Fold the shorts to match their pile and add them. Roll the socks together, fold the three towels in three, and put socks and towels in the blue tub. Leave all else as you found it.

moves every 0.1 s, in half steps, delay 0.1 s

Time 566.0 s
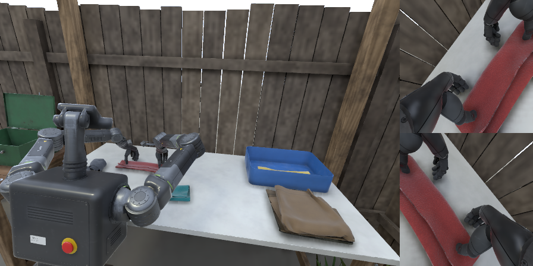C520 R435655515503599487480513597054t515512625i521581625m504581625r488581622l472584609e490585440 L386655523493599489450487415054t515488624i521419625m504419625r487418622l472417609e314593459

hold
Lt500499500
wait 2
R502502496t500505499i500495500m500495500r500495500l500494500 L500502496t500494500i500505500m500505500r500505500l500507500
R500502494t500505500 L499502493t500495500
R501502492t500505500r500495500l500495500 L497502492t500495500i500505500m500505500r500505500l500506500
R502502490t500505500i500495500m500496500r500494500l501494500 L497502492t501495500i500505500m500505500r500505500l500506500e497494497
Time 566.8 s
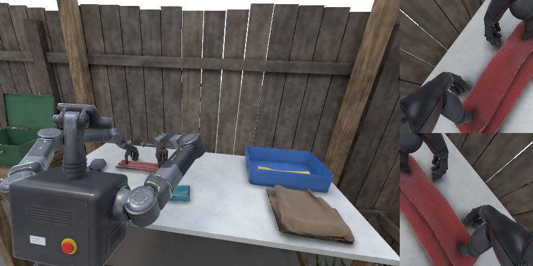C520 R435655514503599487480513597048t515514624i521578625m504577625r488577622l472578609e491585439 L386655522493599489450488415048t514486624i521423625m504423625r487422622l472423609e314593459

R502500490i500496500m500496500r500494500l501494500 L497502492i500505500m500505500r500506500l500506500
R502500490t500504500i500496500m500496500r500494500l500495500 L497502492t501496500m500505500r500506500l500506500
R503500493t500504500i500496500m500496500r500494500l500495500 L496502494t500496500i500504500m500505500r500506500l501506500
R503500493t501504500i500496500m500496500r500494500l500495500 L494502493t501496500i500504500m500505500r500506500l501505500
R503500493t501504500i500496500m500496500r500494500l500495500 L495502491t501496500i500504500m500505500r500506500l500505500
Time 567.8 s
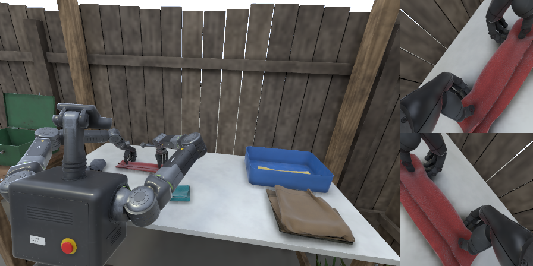C520 R435655511503599487480513597025t515526624i521567625m504565625r488559622l472562609e493584438 L384655520493599489450487415024t515475624i521435626m504438626r487440622l472439609e312592458

R503502493t500504500i500494500m500496500l500495500 L495502491t500495500i500506499m500506499r500506500l500505500
R502502490t500504500i500494499m500495500r500495500l500495500 L495504491t500495500i500507499m500507499r500506499
R504502491t500505500i500493499m500495500r500494500l500495500 L494504493t500495500i500507499m500506499r500506499l500505500
R504502491t500506500i500493499m500495500r500494500l500495500 L494504493t500494500i500506500m500506500r500506500l500505500
R504504491t500506500m500495500r500495500l500495500 L492504492t500499500i500507500m500507500l500505500
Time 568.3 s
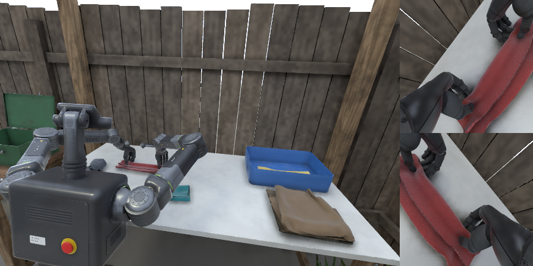C520 R435655510503599487480513597017t516529625i521562626m504560626r487551622l472555609e493583437 L384655519494599490449488415015t515471625i521440626m504444626r487449622l472445609e310592458

R506504492t499507500i500493500m500494500l501495500 L492504492i500503499m500508499l501505500
R505504493t499507500i500493500m500494500 Lm501509498
Rt499508499i500498499m500494499 L495506496t500484496i499510496m501506496
Rt499503499m500493499 Lt501473492i499515495m501507495
Rm500492499 Lt502466487i499519493m501509494
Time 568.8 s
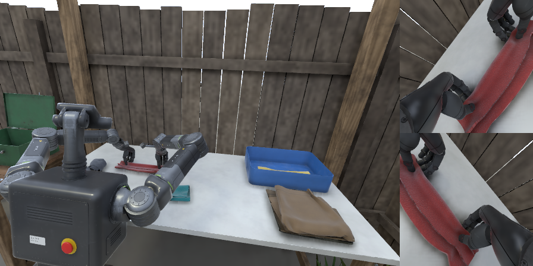C520 R436655509502599488480513597009t516532626i521559627m504555627r487548622l473549609e494583437 L383655518494599489449488415012t516472625i521442626m504448627r487452622l473451609e310592457

Rt499512497i499491498m500496498r500500499l500501500
Rt501526491i499484495m501494495
Rt503538483i498479492m501491493 Lt501471488m500511495
Rt504540480i498478490m501489493
Lt501471488i496517493
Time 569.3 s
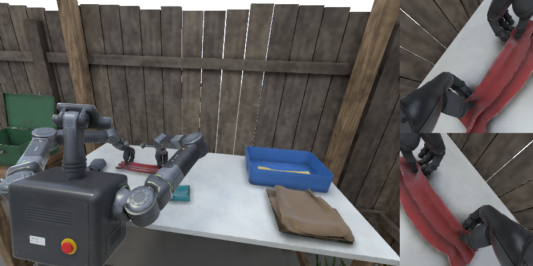C520 R435655509502599488480513597004t515536625i519556626m503553626r487548622l473550609e494583437 L383655518494599489449488415006t518466624i524445626m504447627r487452622l473451609e310592457

Lt501470488m501512494
hold
Rm503488494l500499500 Li497518493
Rr500499500 Li497519492
R502500496500500500500 L494500498500500500500t501470487m503512494
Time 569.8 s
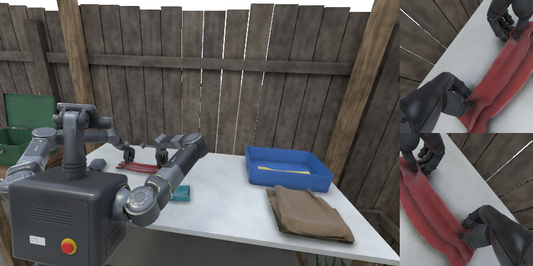C520 R436655509503599488480513597003t518537625i524556626m502553626r487548622l473550609e494583437 L383655518494599489449488415005t517466624i521444626m502447626r487452622l473451609e310592457

R500492494501500503500 L495492496501500498500i501520492
R501480492505500504500 L493480495502498494500
R501466492508500506500t502537481 L496466494506498492500
R503452493509500504500 L499454493508498492500
R504446495508500501500 L502446494508498497500
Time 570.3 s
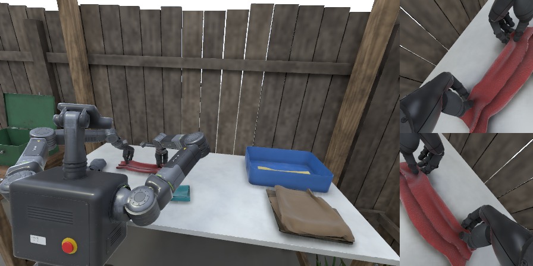C520 R435650508499600491479508598002t518537624i524556626m504554626r487547622l473549609e497581434 L383650517498600492449492414003t517465624i517446626m506448626r487452622l473451609e306590455

R506446496506500500500 L505446498507498499500e502474494
R507446499506500500500 L505446498507498499500
R508446501507498499500e504476486 L505448498507498499500
R508448501507498499500e504478486 L505448498507498499500
R510448502507498499500e504480486 L507448499507500499500
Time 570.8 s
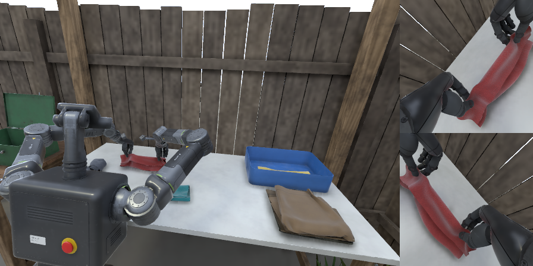C520 R436637509500600498479502598002t518537624i524556626m504554626r487547622l473549609e498575430 L385637517500600498451498413003t517465624i517446626m506448626r487452622l473451609e306584453

R512454503507500499500 L507452499506500500500
R512450507507500499500 L509450504506500500500
R511450509507498499500 L510452506507498499500
R512452512507498499500 L511454509507498499500
R514454514 L512452514507498499500e517480501
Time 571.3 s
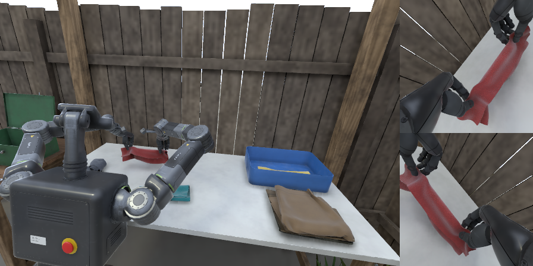C520 R439626511501600503478497598002t518537624i524556626m504554626r487547622l473549609e499572428 L387627518501600503451503413003t517465624i517446626m506448626r487452622l473451609e307581453

R515456517506500500500 L512454518506500500500e523478503
R515456521507498499500 L516456520506500500500
R518456525507498499500 L517456522507498499500
R517456527507500499500 L518456525507498499500
R519458527506500500500 L516456528507498499500
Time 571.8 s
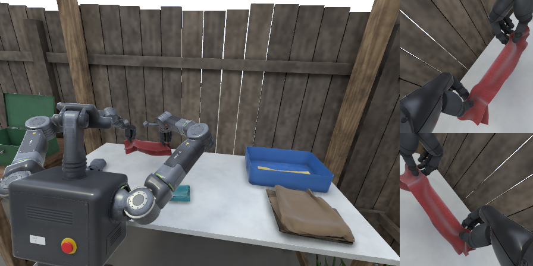C520 R443614517501600509477492597002t518538624i524556626m504554626r487547622l473549609e498570427 L391614524501600509452509413003t517465624i517446626m506448626r487452622l473451609e314576454

R517460527506498500500 L515460526
R516468524504498500500 L512466522504500500500
R512474518505500498500 L512474518504500500500
R508484512 L508482512504498500500
R505490504
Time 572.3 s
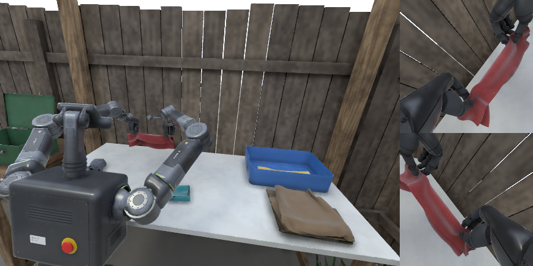C520 R447606523502599513476487596002t518538624i524556626m504554626r487547622l473549609e497569429 L394606530502599513452512413003t517465624i517446626m506448627r487452622l473451609e320574455

hold
hold
hold
hold
B500499500
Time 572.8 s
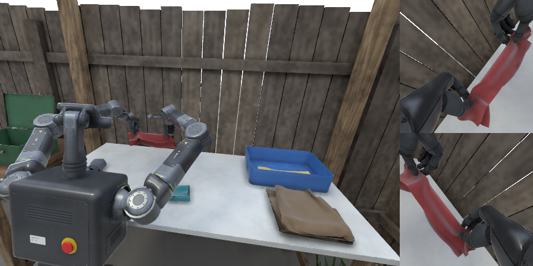C520 R447606524502599514476487596002t518538624i524556626m504554626r487547622l473549609e497569429 L395606531502599514453513413003t517465624i517446626m506448627r487452622l473451609e320574455

B500495500
B500490500
R503498497 B500484500
B500478500
B500472500
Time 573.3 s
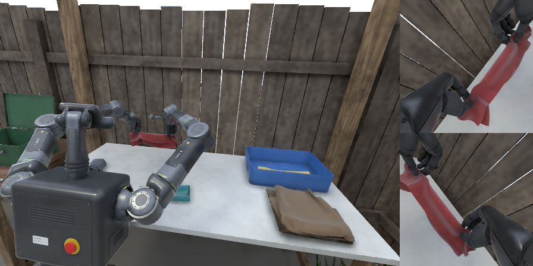C520 R450606523502599514476487596002t518538624i524556626m504554626r487547622l473549609e500569428 L398606530502599514453513413003t517465624i517446626m506448627r487452622l473451609e324574455

B500467501
B500462501
B500457501
B500452500
B501448500
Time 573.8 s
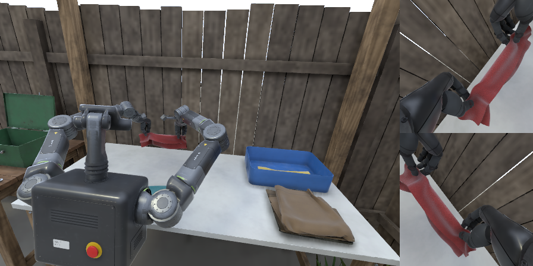C520 R470606521502599514476487596002t518538624i524556626m504554627r487547622l473549609e523569425 L418606527502599514453513413003t517465624i517446626m506448627r487452622l473451609e346574452

B501445500
B500440501
B500436501
B500433501
B500432500
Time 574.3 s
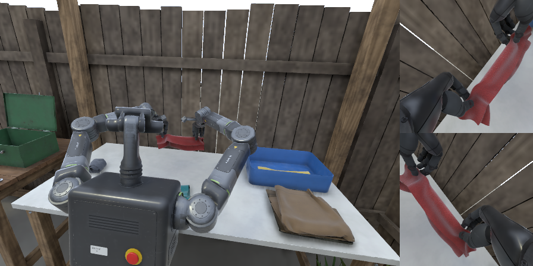C520 R500606517502599514476487596002t518538624i524556626m504554627r487547622l473549609e554569422 L448606523502599514453513412003t517465624i517446626m506448627r487452622l473451609e377574447

B500430500
B501427501
B501425501
B500424501
B500425500
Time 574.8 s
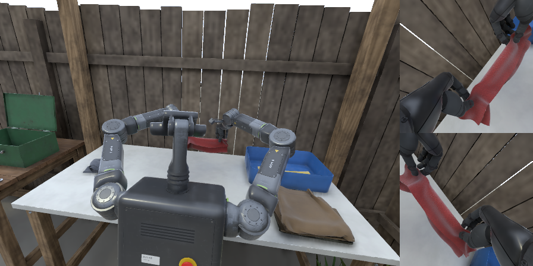C520 R533606513502599514476487596002t518538624i524556626m504554627r487547622l473549609e584569418 L481606519502599514454513412003t517465624i517446626m506448627r487452622l473451609e407574443

B500424501
B500425501
B500425501
B500426500
B501427500
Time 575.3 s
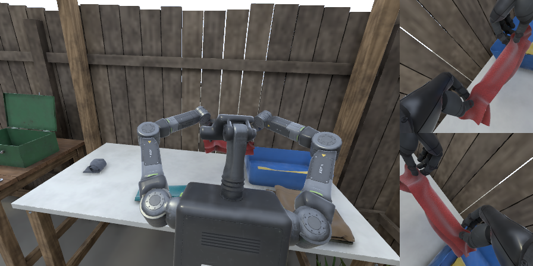C520 R572606508502599514476487596002t518538624i524556626m504554626r487547622l473549609e623569413 L520606514501599514454513412003t517465624i517446626m506448627r487452622l473451609e446574438

B501429501
B500432501
B500435501
B500438500
B500442500
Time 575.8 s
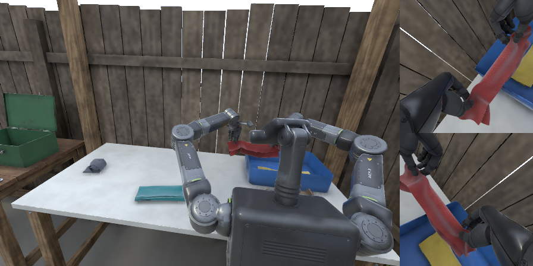C520 R612606503502599514475487596002t519538624i524556626m504554626r487547622l473549609e665569408 L559606509501599514454513412003t517465624i517446626m506448627r487452622l473451609e488574433

B500445500
B501450501
B500454501
B500459501
B500464500
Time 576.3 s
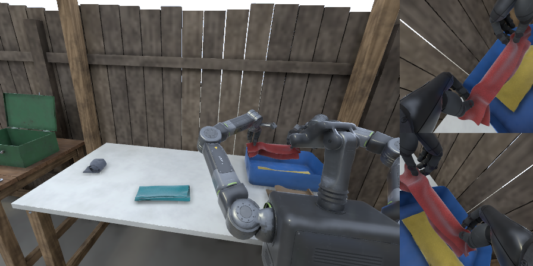C520 R636606500502599514475487596002t519538624i524556626m504554626r487547622l473549609e686569406 L584606506501599514454513412003t517465624i517446626m506448627r487452622l473451609e510574430

B500469500
B500474500
B500479500
B500485500
B500491500
